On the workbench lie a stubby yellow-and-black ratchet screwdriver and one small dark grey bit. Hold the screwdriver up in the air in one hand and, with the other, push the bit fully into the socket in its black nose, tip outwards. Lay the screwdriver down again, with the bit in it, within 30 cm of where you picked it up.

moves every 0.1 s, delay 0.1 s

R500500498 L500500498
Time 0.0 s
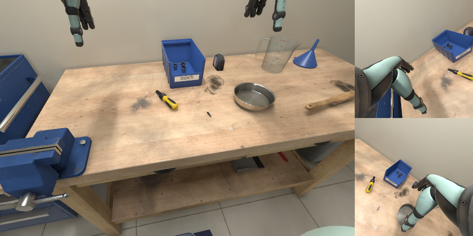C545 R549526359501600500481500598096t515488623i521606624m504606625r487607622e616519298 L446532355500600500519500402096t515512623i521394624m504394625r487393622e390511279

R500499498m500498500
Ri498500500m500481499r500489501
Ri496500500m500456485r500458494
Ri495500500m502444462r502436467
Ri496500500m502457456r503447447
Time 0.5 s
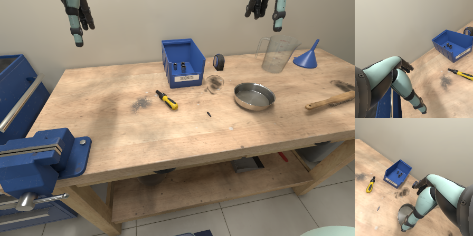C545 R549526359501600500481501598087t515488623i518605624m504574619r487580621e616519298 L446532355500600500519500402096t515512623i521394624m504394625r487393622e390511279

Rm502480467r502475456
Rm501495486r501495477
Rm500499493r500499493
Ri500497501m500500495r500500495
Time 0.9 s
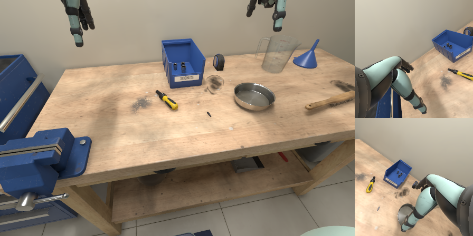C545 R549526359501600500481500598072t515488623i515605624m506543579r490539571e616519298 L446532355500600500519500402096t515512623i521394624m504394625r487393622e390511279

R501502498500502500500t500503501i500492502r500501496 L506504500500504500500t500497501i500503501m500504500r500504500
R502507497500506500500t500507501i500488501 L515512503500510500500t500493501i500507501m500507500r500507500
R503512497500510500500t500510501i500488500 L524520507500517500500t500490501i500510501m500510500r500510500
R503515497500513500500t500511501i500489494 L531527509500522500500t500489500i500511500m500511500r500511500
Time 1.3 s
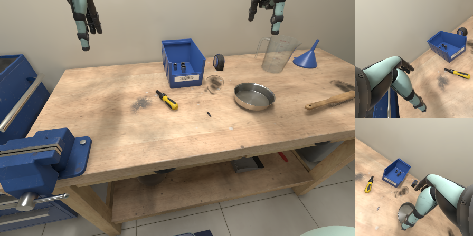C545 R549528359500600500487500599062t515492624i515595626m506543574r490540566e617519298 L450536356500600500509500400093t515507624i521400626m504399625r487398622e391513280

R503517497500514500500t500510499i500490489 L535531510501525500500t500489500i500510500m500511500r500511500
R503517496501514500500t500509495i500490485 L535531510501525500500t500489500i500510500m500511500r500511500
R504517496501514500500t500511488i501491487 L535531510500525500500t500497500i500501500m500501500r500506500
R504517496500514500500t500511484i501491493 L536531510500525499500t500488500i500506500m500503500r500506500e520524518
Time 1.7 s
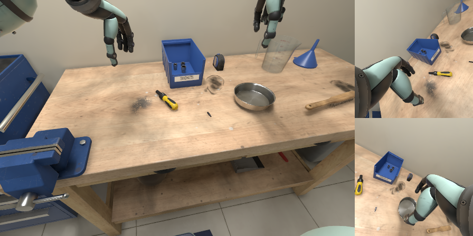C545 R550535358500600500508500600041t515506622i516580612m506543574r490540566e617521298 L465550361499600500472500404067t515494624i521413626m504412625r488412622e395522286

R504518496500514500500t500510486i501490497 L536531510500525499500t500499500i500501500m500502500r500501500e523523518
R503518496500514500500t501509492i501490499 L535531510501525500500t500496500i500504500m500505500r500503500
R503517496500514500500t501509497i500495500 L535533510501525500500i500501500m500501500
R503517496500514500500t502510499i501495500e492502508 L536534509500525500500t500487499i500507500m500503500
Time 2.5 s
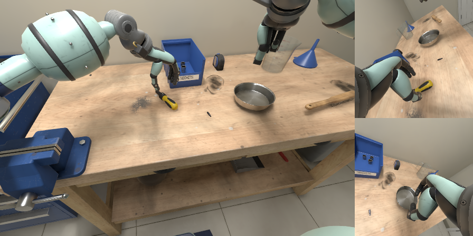C545 R553551356500600500547500588012t517527606i517565607m506543574r490540566e616522299 L491580369500600499420500440052t515485624i521418626m504417625r488416622e413541298

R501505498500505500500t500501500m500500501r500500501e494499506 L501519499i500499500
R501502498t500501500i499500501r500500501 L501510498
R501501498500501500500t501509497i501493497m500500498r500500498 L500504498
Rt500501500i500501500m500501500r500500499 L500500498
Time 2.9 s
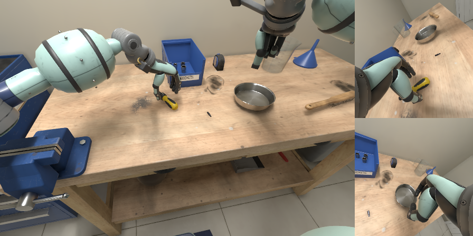C545 R554553355500600500552500585010t517528606i518563607m506543574r490540566e616521299 L492587370500600500419500441056t515488624i521417626m504417625r488416622e414546298

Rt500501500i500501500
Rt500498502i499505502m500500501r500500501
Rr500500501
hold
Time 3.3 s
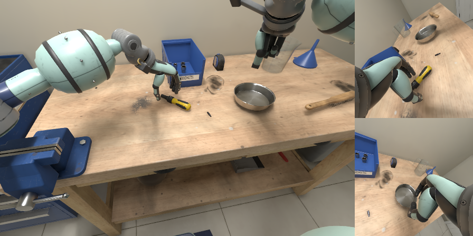C545 R554553355501600500552500585008t517530606i518563607m506544574r490540565e616521299 L492588370500600500419500441056t515489624i521417626m504417625r488416622e414547298

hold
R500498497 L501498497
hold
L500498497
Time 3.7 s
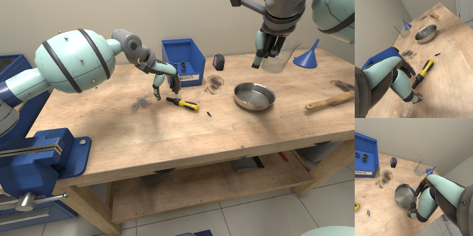C545 R554553355501600500552500585009t518530606i518564608m506543574r490540566e616521299 L492587369500600500419500441056t515489624i521417626m504417625r488416622e414546298

hold
hold
L509499496500495500500t500499500i500501500m500501500r500502500
L519500493500489500500
L528500491500485500500
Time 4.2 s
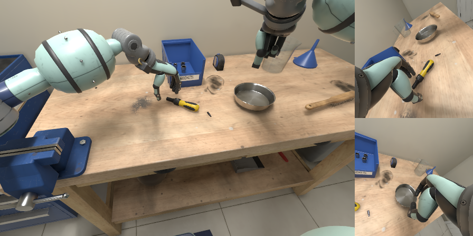C545 R554553355501600500552500585009t518530606i518564608m506543574r490540566e616521299 L493587369500600500421500438056t515488624i521417626m504418625r488417622e414546298

L532499490500483500500
L529499490500484501500
L524500492500487500500e522495506
L515500495500492500500e517499504
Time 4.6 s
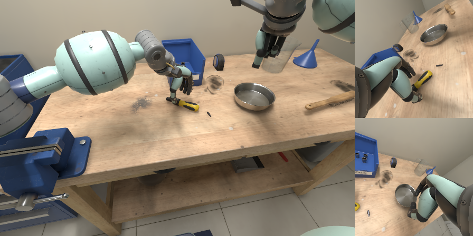C545 R554553355501600500552500585009t518530606i518564608m506543574r490540566e616521299 L505587366500600500438500422055t515488624i521418626m504418625r488418622e421544301

L508499496500496500500e512501503
L503499497500498500500e508502502
Le506506501
hold
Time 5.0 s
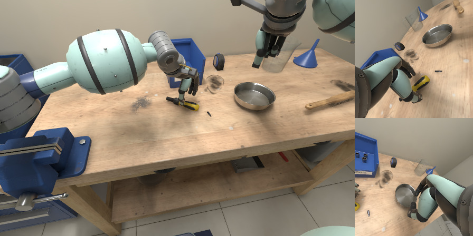C545 R554553355501600500552500585009t518530606i518564608m506543574r490540566e616521299 L510587365500600499444499417055t515488624i521418626m504418625r488418622e425541302

hold
hold
L500500498
hold
L500501498
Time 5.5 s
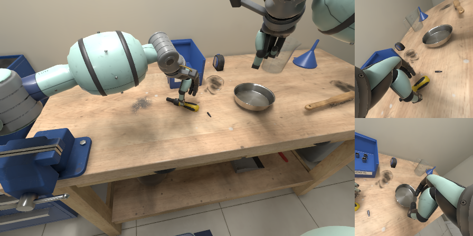C545 R554553355501600500552500585009t518530606i518564608m506543574r490540566e616521299 L510588365500600500444500417055t515488624i521418626m504418625r488418622e425543302

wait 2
L500499498
hold
L502502499
L505508502500501500500
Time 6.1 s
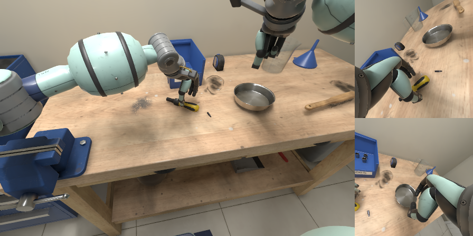C545 R554553355501600500552500585009t518530606i518564608m506543574r490540566e616521299 L510588365500600500444500417055t515488624i521418626m504418625r488418622e425543302

L506515504500502500500
L505519503
L503518501501501500500
L501514499
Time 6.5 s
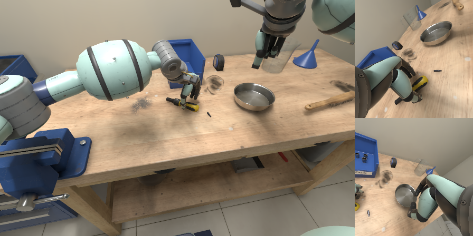C545 R554553355501600500552500585009t518530606i518564608m506543574r490540566e616521299 L512594366500600499443499418055t515488624i521418626m504418625r488418622e427546302

L500508498
L500503498
hold
hold
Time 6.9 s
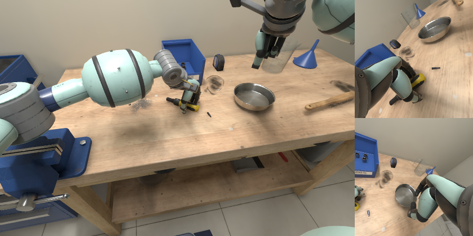C545 R554553355501600500552500585009t518530606i518564608m506543574r490540566e616521299 L512599367500600500442500418055t515488624i521418626m504418625r488418622e428549302

hold
hold
L500498498
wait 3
Lt502485500i500510500m500509500r499510500
Lt501481501i502507502m499508502r499510501
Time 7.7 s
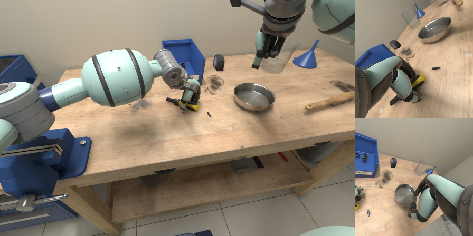C545 R554553355501600500552500585009t518530606i518564608m506543574r490540566e616521299 L512598367500600500442500418055t515488624i521418626m504418625r488418622e428549302

Lt502477499i501514499m499508502r499509501
Lt503477496i501514497m500509500r501509500
Lt504477494i499514497m500510499r501509499
Lt504473491i499514496m501511498
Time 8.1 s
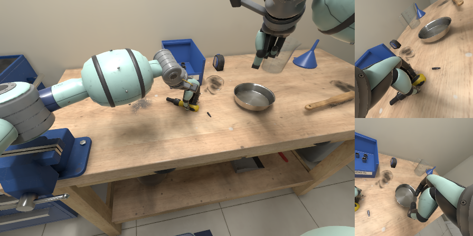C545 R554553355501600500552500585009t518530606i518564608m506543574r490540566e616521299 L512598367500600500442500418024t517467625i522430626m503428627r487429623e428549302

Lt503473490m501511498
Lt501473490m501511497r500503499
Lt500472489r500504499
Lt499472489r500505499
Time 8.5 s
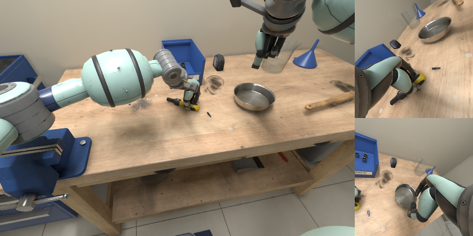C545 R554553355501600500552500585009t518530606i518564608m506543574r490540566e616521299 L512598367500600500442500418019t518465625i523428626m504432627r487435622e428549302

Lr500506499
hold
L500497498
L500484498
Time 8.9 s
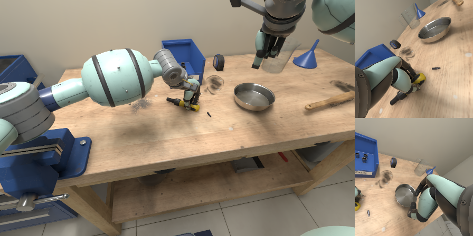C545 R554553355501600500552500585009t518530606i518564608m506543574r490540566e616521299 L512598367500600500442500418019t518464625i522428626m504432627r487436622e428549302

L499467498499499499500r501499499e503483502
R498501498500502501500 L494453500498495496500r502497499
R495504497500503501500e490496508 L488449503497490492500r502495499
R491508498500506500500e486492511 L481460505495485488500r502496500
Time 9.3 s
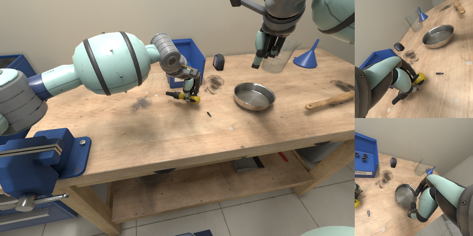C545 R554553355500600500553500585009t518530606i518564608m506543574r490540566e616521299 L511586367503600499445501416019t517464625i523428626m504431628r488436621e426542302

R487512498500508500500e480492515 L475473507494481485500m501512496r500499501
R485515499500509500500e478491516 L473481507494479484500t501473489r499502501
R485515499500510500500e477490516 L473481507494479484500
R486514498500510500500e477490515 L475481507494480484500
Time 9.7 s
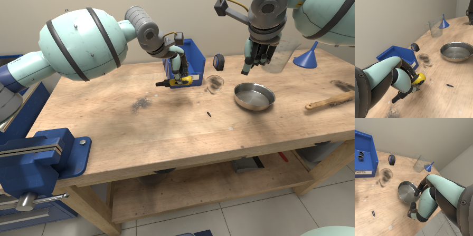C545 R549559355500600500562500578009t518530606i518564608m506543574r490540566e611517302 L502573370524597494470502405019t517464625i523428626m504431628r489434622e417540300

R486515497500509500500e475491515 L475481506493480484500
R486515498500509500500e474492515 L475481506493479484500
R485514498501510500500e473491514 L475481506494479484500
R485515498500510500500e471492514 L475482505494479484500
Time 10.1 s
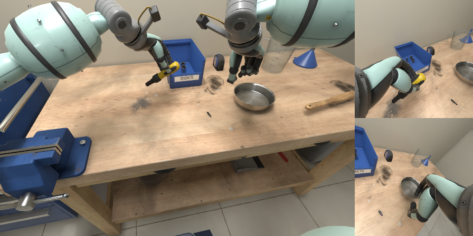C545 R543565355500600500573500568009t518530606i518564608m506543574r490540566e602512307 L492564374549587496500496400019t517464625i523428626m504431628r488435622e408541296

R485515498500509500500e471494514 L475482505494480484500
R486514498500509501500e471494513 L475481505494480484500
R486515498500509501500e473499513 L476481505494479484500
R486515498500510500500 L477481505494479484500
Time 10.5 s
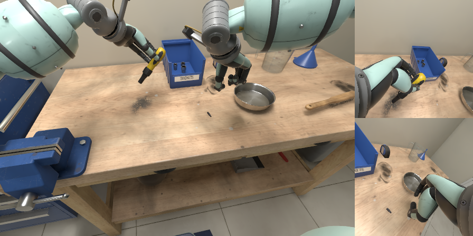C545 R536572355500600500582500557009t518530606i518564608m506543574r490540566e593507311 L482556378568573507528483406019t517464625i523428626m504431628r488435622e401542292

R486516498500510500500 L476482505493479484500
R487516498500508500500 L477482505493480484500
R488518498500507500500 L477482505494480484500
R491519498500506501500 L478482504494480484500
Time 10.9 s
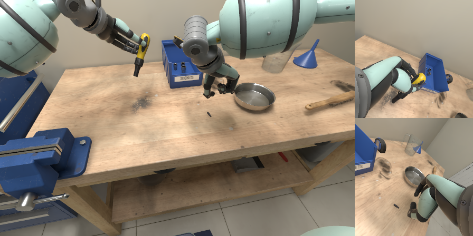C545 R530580354500600500589500545009t518530606i518564608m506543574r490540566e584509315 L472548382579556524549464421019t517464625i523428626m504431628r488435622e396542289

R493520498500505501500 L479482503494480485500
R496521498500503500500 L484486502495485489500
R498521498 L491491501497491493500
R500519499 L496496500499496496500
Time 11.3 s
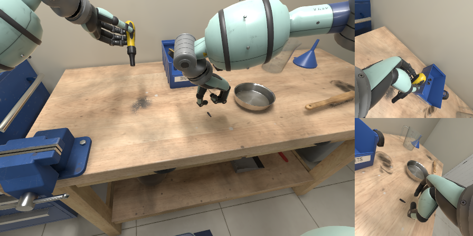C545 R527589354500600500592500538009t518530606i518564608m506543574r490540566e578514319 L463541385581542542559446440019t517464625i523428626m504431628r488435622e394542288

R500516499
R500512498
R500509498
R500505498
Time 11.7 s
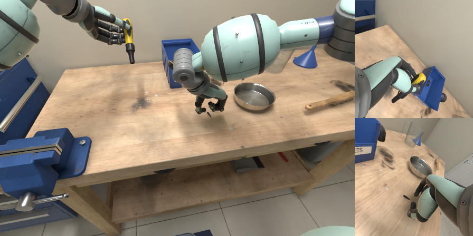C545 R527596354500600499592500538009t518530606i518564608m506543574r490540566e577518320 L462540385580539545559444443019t517464625i523428626m504431628r488435622e394542288

R500502498 L501498498
hold
hold
hold
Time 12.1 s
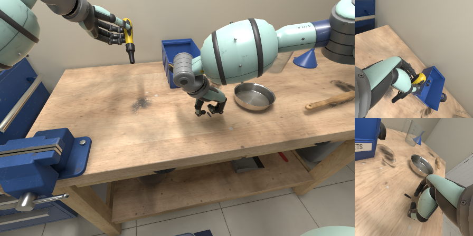C545 R526598354500600500592501538009t518530606i518564608m506543574r490540566e577519321 L462540385580539544559444442019t517464625i523428626m504431628r488435622e394542288

R503502503501501500500
R506506506
R508509508
R507510507
R504509504
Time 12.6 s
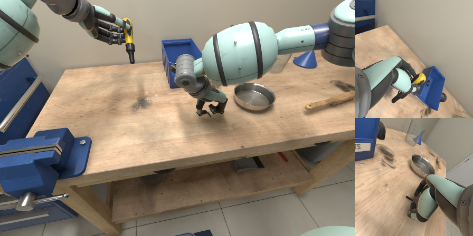C545 R528600357500600500593500537009t518530606i518564608m506543574r490540566e578521321 L462540385580539544559444442019t517464625i523428626m504431628r488435622e394542288

R502507501
R501505499
R501503498
hold
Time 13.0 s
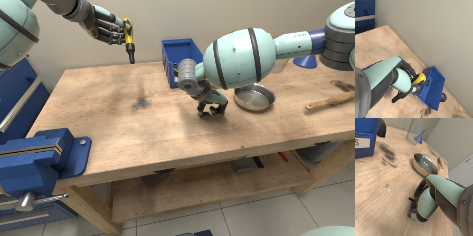C545 R530604359500600500593500537009t518530606i518564608m506543574r490540566e578523321 L462540385580539544559444442019t517464625i523428626m504431628r488435622e394542288

hold
hold
R500500499t500503500i500497500
R500502499t500505500i501495500
R500503498
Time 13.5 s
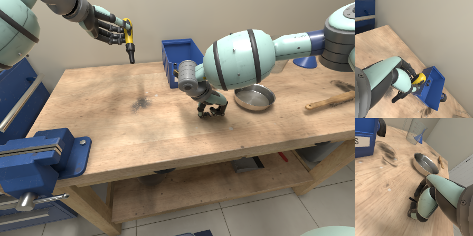C545 R530605359500600500593500537007t518531606i518563608m506543574r490540566e578523321 L462540385580539544559444442019t517464625i523428626m504431628r488435622e394542288

Ri501495500
Ri500495500
Rt500501500
Rt500502500i500495500
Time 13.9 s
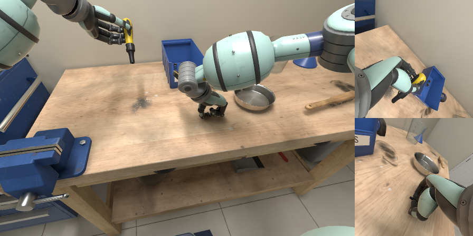C545 R530605359500600500593500537000t518535606i519557608m506543574r490540566e578523321 L462540385580539544559444442019t517464625i523428626m504431628r488435622e394542288

Rt500503500i501495500
Rt500503500
Rt500501499i500498499
Rt500502498i500497498m500500499r500500499
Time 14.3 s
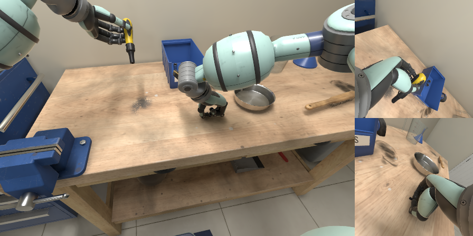C545 R530605359500600500593500537000t518537607i519554608m506543574r490540566e578523321 L462540385580539544559444442019t517464625i523428626m504431628r488435622e394542288

R501499499t501504498i501496498m500500498r500500498
R501494498t501504498
R500485498m500500498r500500498
R498475498501499501500t500505498i500495498
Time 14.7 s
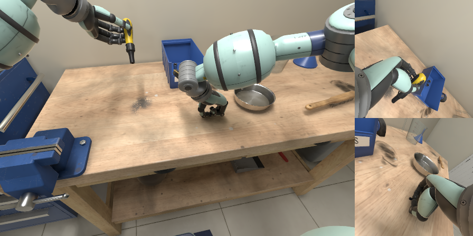C545 R530604358500600500593500537000t518537606i520553608m506543572r490540564e578523321 L462540385580539544559444442019t517464625i523428626m504431628r488435622e394542288

R491470496502497507500i500495497m500500498r500501498
R478470493504494516500t501506497i501494496
R470475491506492522500
R467483491507491524500t501508496i501492495m500501499r500500499
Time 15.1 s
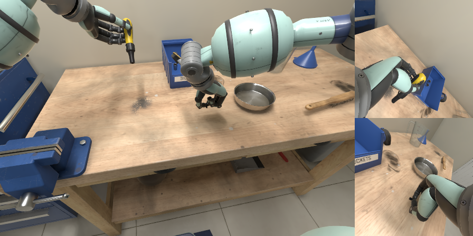C545 R522592357484599504589513544000t518537606i519553608m506543570r490541562e583518319 L462540385580539544559444442019t517464625i523428626m504431628r488435622e394542288

R465488491507491526500
R465491491507491526500
R466491492507491525500t501509495i502491494m500500499r500500499
R465491492507491525500e510516499
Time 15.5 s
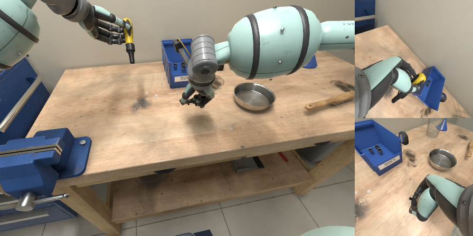C545 R506587354448585509573538557000t518537606i519553608m506544569r490541561e591520316 L462540385580539544559444442019t517464625i523428626m504431628r488435622e394542288

R464492491507491526500t501511494i502490493m500500498r500500498
R464492491507491526500
R465492492507491526500i502488492
R464493492507491526500t501512494m500500499r500501499
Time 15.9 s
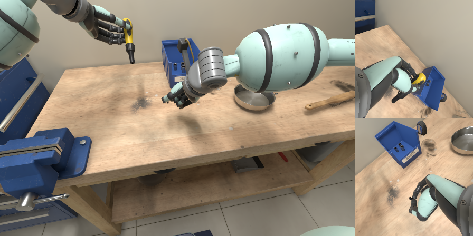C545 R489582351419559508546554570000t518538606i520553608m506544567r490541559e596527315 L462540385580539544559444442019t517464625i523428626m504431628r488435622e394542288

R466494492507491524500
R469495493506492522500t502513493i503487491m500500499
R475496494505493518500i503486490r500500499
R480497495504495514500t502514492i503485489m500500499e492524503
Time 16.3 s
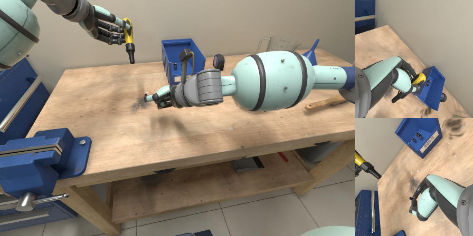C545 R474578348404528501517558579000t517538606i519553608m506544566r490542559e597540316 L462540385580539544559444442019t517464625i523428626m504431628r488435622e394542288

R486498496503497510500e492516503
R492498497502498506500t502515491i503484488m500500499e494511502
R496499498
R499499498500500501500t503516490i504483487m500501499r500501499
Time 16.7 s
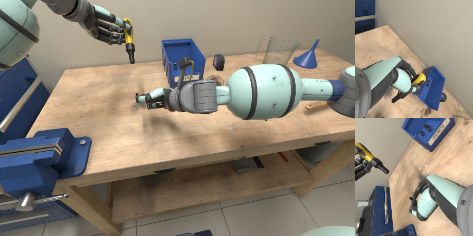C545 R469576347401516497506557582000t518538606i519553609m506544565r490542558e595548316 L462540385580539544559444442019t517464625i523428626m504431628r488435622e394542288

hold
hold
Rt503518489i504482485m500500499r500500499
R500500500499499502500 L500501497500501499500
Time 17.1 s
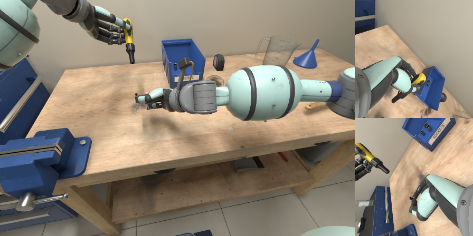C545 R469576347401515497506557582000t518538606i519553608m506545564r490543557e595548316 L462540385580539544559444442019t517464625i523428626m504431628r488435622e394542288

R499499504498497504500 L500505495499504496500
R497498508496495507500 L501509493498507493500
R496497510495492509500 L500512491497509490500
R495495512494492510500 L500515490497510489500
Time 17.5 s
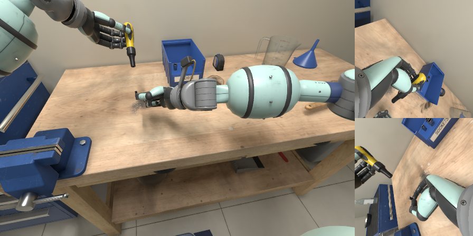C545 R468576350401507491497561579000t518538606i519553609m507545564r490543556e596549316 L462543383586534538551438440019t517464625i523428626m504431628r488435622e392545287

R495492514494492510500 L501515490498510489500
R496491513496494508500 L501511492498508491500r499502500
R498491511498497505500 L500504495r499503499
R498494505 Lr499505499e504499503
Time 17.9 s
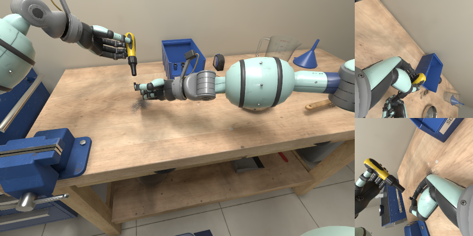C545 R466572356402493481481565574000t518538606i519553609m507545564r490543556e594544317 L463548380594523525534430437019t516464625i523428626m504431628r487435622e390553283

R499496501
R499498498 Lr500505499
R499500498 Lr501505499
hold
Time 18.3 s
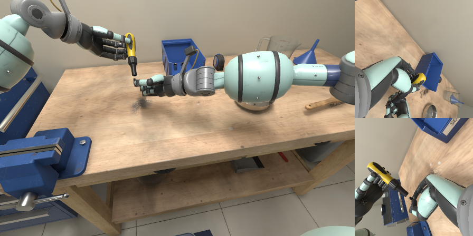C545 R466570358402492480480565573000t518538606i519553609m507545564r490543556e593540318 L463548380594523525534430437019t517464625i523428626m504431628r487437622e389552283

hold
hold
Rt503517490i504481484m500500499r500501499
hold
hold
